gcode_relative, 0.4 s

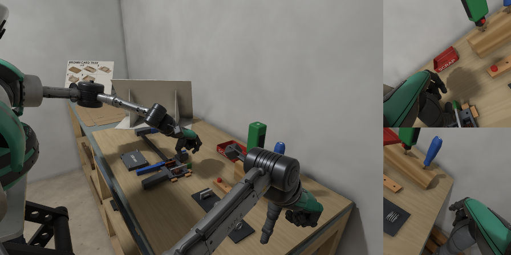R 546 -439 123, 0 1 -100, 100 0 0, 71, tips 15 -12 123, 15 105 124, 7 43 75, -9 40 66, -21 39 59. L 573 -18 75, 10 -1 -99, -99 -7 -10, 11, tips 17 -28 106, 18 -65 107, 7 -43 73, -10 -40 65, -21 -39 59. Base. Camera 188 -630 508, 50 77 -40, 84 -54 0

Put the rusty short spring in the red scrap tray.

T1 G91 G1 X0.0 Y0.0 Z0.0 A0.0 B0.0 C0.0 S70.8
T2 G91 G1 X-46.6 Y-5.7 Z-12.8 A-0.3 B7.2 C6.2 S12.7
